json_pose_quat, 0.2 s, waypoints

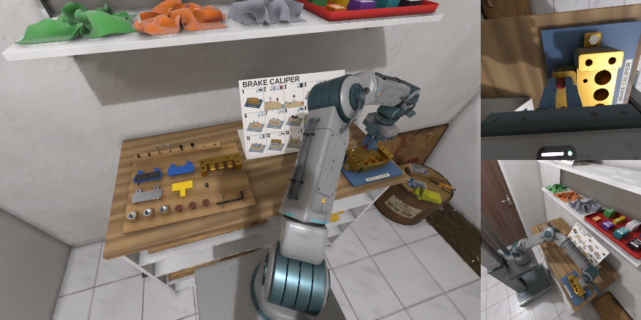R 416 -510 55, 1 -1 -100, -100 0 -1, 14. Base. Head -15 49. Camera -2 131 611, 64 -17 -75, -26 -96 0
{"arm": {"position": [0.416, -0.510, 0.055], "rotation": [0.001, -0.707, 0.707, -0.005], "gripper": 0.014}, "base": [0.000, 0.000, 0.000], "head": [-0.266, 0.848]}

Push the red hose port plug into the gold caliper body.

{"arm": {"position": [0.416, -0.510, 0.052], "rotation": [0.001, -0.707, 0.707, -0.001], "gripper": 0.000}, "head": [-0.263, 0.848]}
